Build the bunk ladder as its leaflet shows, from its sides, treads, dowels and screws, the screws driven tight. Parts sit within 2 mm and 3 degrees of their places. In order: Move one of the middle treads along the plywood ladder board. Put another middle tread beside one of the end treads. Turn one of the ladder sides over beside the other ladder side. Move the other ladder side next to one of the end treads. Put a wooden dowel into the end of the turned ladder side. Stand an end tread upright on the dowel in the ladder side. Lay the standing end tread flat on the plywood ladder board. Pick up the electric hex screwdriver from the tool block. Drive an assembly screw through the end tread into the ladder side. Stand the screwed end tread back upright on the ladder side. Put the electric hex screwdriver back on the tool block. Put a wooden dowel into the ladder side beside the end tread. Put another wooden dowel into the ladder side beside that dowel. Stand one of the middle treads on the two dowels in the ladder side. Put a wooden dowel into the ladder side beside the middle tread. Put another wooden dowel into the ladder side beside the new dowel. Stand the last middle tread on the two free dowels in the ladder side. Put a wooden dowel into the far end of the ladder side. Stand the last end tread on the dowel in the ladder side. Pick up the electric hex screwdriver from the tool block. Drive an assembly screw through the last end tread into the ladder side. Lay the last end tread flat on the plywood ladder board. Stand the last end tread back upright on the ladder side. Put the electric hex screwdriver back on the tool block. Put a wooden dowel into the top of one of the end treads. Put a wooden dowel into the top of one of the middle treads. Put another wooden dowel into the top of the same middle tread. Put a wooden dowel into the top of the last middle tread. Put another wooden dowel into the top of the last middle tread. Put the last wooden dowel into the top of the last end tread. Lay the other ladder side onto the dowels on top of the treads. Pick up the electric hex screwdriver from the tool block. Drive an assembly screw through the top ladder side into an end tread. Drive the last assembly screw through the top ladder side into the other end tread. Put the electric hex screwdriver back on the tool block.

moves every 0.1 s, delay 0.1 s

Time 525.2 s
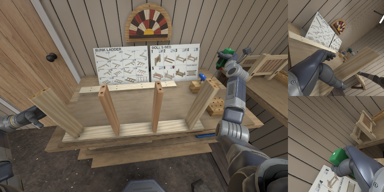C546 R625574418464500593593500536000t516534624i521548615m505538612r490544614l473558607e588606296 L398600317597500475475505403096t515510623i521396625m504397625r488396622l472397603e393614249 E496545

R502501469501499499500
R502501458501498498500
R502501452
R501501450501497499500
R501502449501497498500e501522466
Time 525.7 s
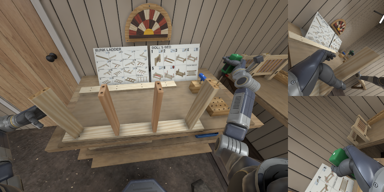C546 R626575397461499592592498539000t516534624i521548615m505538612r490544614l473558607e588619282 L398600317597500475475505403096t515510623i521396625m504397625r488396622l472397603e393614249 E496545

R502502449501497498500e500520466
R502502450501497498500e496518468
R502502450501497498500
R501502451501497498500
R501502455501497499500
